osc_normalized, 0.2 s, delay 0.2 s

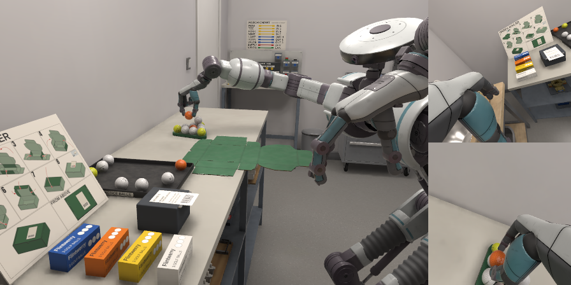R 666 -727 126, 0 1 -100, 77 -64 0, 21, tips 23 29 153, 22 86 155, 8 56 78. L 517 521 278, 0 0 -100, -100 0 0, 119, tips 21 14 152, 30 -130 154, 6 -130 154. Base. Camera 862 1070 494, -17 -95 -28, -98 18 1

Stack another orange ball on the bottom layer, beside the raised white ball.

[-0.035, -0.143, -0.021, -0.013, 0.001, 0.037, 0.89, 0.000, 0.000, 0.000, 0.000, 0.000, 0.000, 0.000, 0.000, 0.000, 0.000, 0.000, 0.000, 0.000, 0.000, 0.000, -1.00, 0.000, 0.000, 0.000, 0.000, 0.000, 0.000, 0.000, 0.000, 0.000, 0.000, 0.000, 0.000]
